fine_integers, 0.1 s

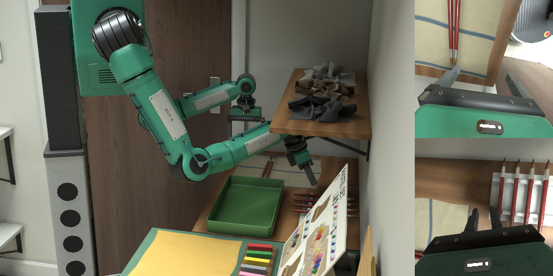R 666 -151 859, 42 -4 -91, -12 -99 -1, 26. L 514 188 887, 1 0 -100, -94 35 -1, 110. Base. Camera 113 -1744 1629, 12 93 -35, 99 -13 -1
66609,-15118,85881,30429,-1809,6731,2616,51448,18789,88662,-17819,25801,-142,11000,0,0,0

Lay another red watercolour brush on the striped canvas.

66896,-18324,85863,29908,-3865,6667,2616,51450,18791,88661,-17816,25797,-133,11000,0,3,0
